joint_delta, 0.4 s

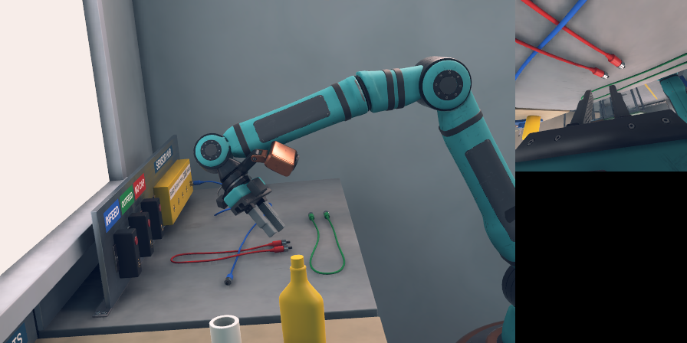R joints -25 18 87 23 107 -145, 623 348 58, -64 12 -76, -18 -98 0, 31. Camera 123 1679 507, 36 -91 -22, -93 -35 -10

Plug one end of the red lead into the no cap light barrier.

R505504531515480502510
